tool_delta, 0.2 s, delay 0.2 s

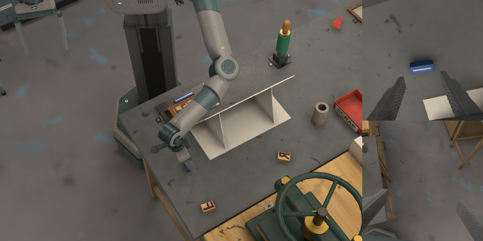R -542 1282 1144, 8 85 -52, -99 0 -15, 128. L -58 1773 946, 22 97 10, -40 0 91, 65. Base. Camera 2682, -4 84 54, 100 5 0

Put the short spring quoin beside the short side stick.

R500500500500500500500 L511501526500500501500 B500500500
